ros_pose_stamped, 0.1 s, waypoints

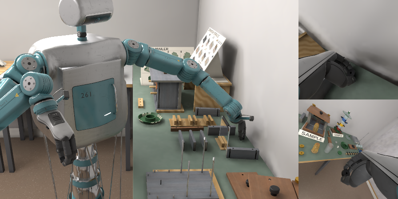R 460 -311 301, 1 0 -100, 100 -1 1, 19, tips 14 29 124, 23 63 125, 6 63 125. L 407 688 16, 15 8 -99, 44 -90 0, 19, tips 15 -30 124, 24 -65 125, 6 -63 125. Base. Camera 1207 -657 788, -70 62 -36, 66 75 2
right_pose: {position: {x: 0.4599, y: -0.3110, z: 0.3015}, orientation: {x: 0.709, y: 0.705, z: 0.003, w: 0.004}}
right_gripper: {position: 0.0191}
right_thumb: {thumb_x: 0.0145, thumb_y: 0.0288, thumb_z: 0.1244}
right_index: {index_x: 0.0234, index_y: 0.0630, index_z: 0.1251}
right_middle: {middle_x: 0.0056, middle_y: 0.0628, middle_z: 0.1253}
left_pose: {position: {x: 0.4074, y: 0.6883, z: 0.0158}, orientation: {x: -0.970, y: -0.227, z: -0.083, w: 0.021}}
left_gripper: {position: 0.0194}
left_thumb: {thumb_x: 0.0147, thumb_y: -0.0295, thumb_z: 0.1242}
left_index: {index_x: 0.0241, index_y: -0.0648, index_z: 0.1255}
left_middle: {middle_x: 0.0062, middle_y: -0.0630, middle_z: 0.1246}
base: {forward: 0.0000, left: 0.0000, turn_left: 0.000}

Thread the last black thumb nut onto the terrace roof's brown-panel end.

right_pose: {position: {x: 0.4608, y: -0.3113, z: 0.3008}, orientation: {x: 0.709, y: 0.705, z: 0.003, w: 0.004}}
right_gripper: {position: 0.0047}
right_thumb: {thumb_x: 0.0166, thumb_y: 0.0540, thumb_z: 0.1154}
right_index: {index_x: 0.0219, index_y: 0.0504, index_z: 0.1214}
right_middle: {middle_x: 0.0053, middle_y: 0.0510, middle_z: 0.1203}
left_pose: {position: {x: 0.4073, y: 0.6887, z: 0.0154}, orientation: {x: -0.969, y: -0.233, z: -0.085, w: 0.021}}
left_gripper: {position: 0.0044}
left_thumb: {thumb_x: 0.0169, thumb_y: -0.0465, thumb_z: 0.1192}
left_index: {index_x: 0.0223, index_y: -0.0537, index_z: 0.1224}
left_middle: {middle_x: 0.0063, middle_y: -0.0571, middle_z: 0.1225}
base: {forward: -0.0004, left: 0.0002, turn_left: 0.000}
